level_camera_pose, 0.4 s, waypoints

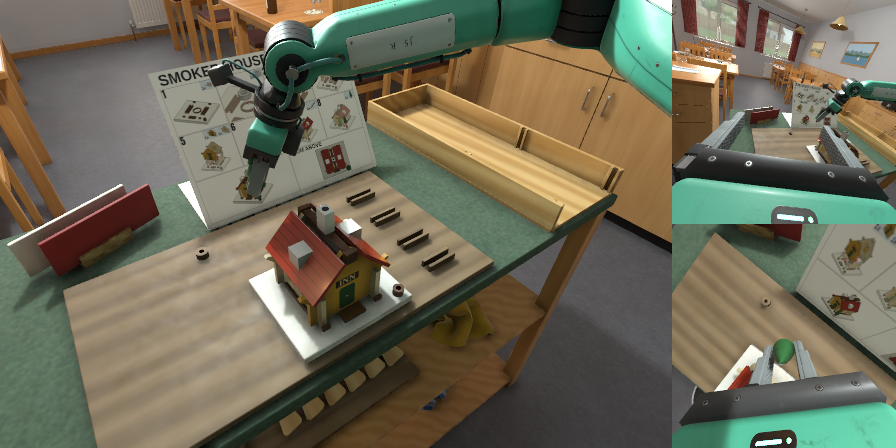R -128 366 546, -34 94 5, 12 -1 99, 30. L -259 207 99, -23 7 97, 97 -8 23, 110. Base. Camera 525, 0 64 77, 100 1 0
R468592386466594505512499599030 L435552275477507597597492523110 B500500500

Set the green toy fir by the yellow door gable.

R509588377467594504510500599025
